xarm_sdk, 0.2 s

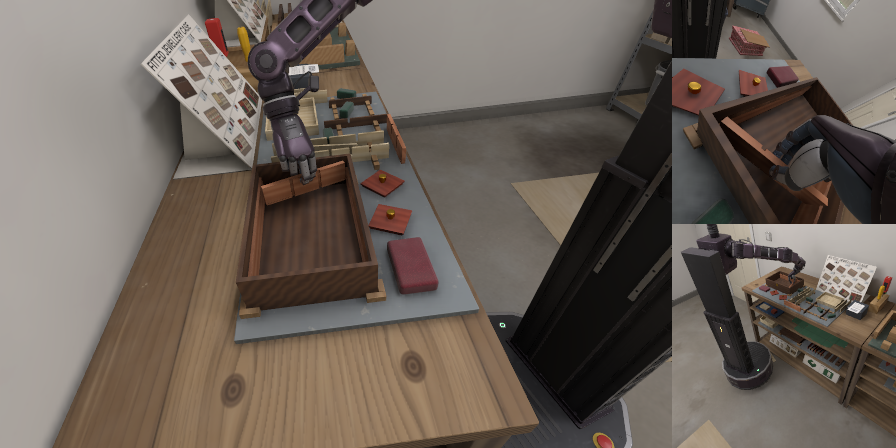R 475 -337 939, 1 -12 -99, -4 99 -12, 5, tips 13 29 104, 21 47 106, 5 47 105, -9 36 48, -18 35 43. Base. Camera 594 214 1319, -22 -70 -68, -93 36 -7
arm.set_servo_cartesian([475.1, -337.5, 938.6, -172.9, 0.3, -177.8])
arm.set_gripper_position(55)
arm.move_thumb(13.3, 29.1, 104.1)
arm.move_index(20.7, 46.6, 105.6)
arm.move_middle(5.4, 47.2, 105.1)
arm.move_ring(-8.5, 35.6, 47.7)
arm.move_little(-18.1, 35.0, 42.9)
base.move(0.0, 0.0, 0.0)

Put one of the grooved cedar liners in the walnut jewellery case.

arm.set_servo_cartesian([473.8, -338.6, 918.8, -172.8, 0.5, -177.8])
arm.set_gripper_position(0)
arm.move_thumb(14.7, 37.8, 101.3)
arm.move_index(19.1, 41.1, 103.8)
arm.move_middle(5.0, 42.7, 103.2)
arm.move_ring(-8.8, 34.9, 47.6)
arm.move_little(-17.7, 34.6, 43.2)
base.move(0.0, -0.1, 0.0)
